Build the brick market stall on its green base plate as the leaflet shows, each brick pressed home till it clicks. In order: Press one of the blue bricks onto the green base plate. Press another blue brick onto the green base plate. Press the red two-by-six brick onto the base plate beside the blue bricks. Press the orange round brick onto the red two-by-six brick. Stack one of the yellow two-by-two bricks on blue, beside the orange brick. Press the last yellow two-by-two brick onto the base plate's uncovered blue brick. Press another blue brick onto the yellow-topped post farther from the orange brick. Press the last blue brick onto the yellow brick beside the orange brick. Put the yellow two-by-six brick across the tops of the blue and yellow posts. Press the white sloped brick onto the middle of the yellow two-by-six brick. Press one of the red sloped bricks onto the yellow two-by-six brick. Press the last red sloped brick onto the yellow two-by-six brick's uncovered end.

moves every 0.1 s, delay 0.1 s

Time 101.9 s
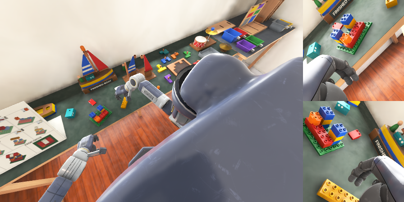C560 R458664348497600500401497516042t515519624i524575625m506575625r490540566l478540560e545626298 L428669272500600500539500408042t515482624i524425625m506424625r490459566l479461560e414603174

hold
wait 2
R500499499
hold
hold
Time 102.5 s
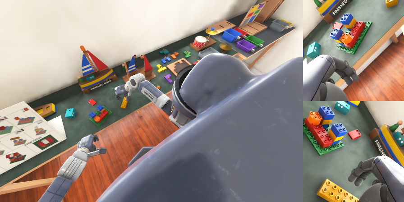C560 R458664348497600500401497517042t515518625i524575625m506575625r490540566l478540560e545626298 L428669272500600500539500408042t515482624i524425625m506424625r490459566l479461560e413602174

hold
R501507500
R500515500
R500519499
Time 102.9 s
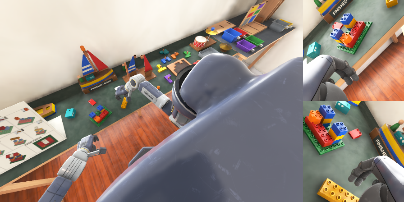C560 R458665348497600500401497516042t515518625i524575625m506575625r490540566l478540560e545626298 L428669272500600500539500408042t515482624i524425625m506424625r490459566l479461560e413602174

R500518499
R500513499
R501508500
hold
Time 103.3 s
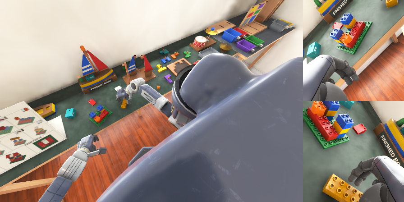C560 R458673348497600500401497516042t515518625i524575625m506575625r490540566l478540560e544627296 L428669272500600500539500408042t515482624i524425625m506424625r490459566l479461560e414603174

hold
R500499499
Rt500509500i500492500m500492500
Rt500513500i500488500m500488500
Ri500488500m500488500
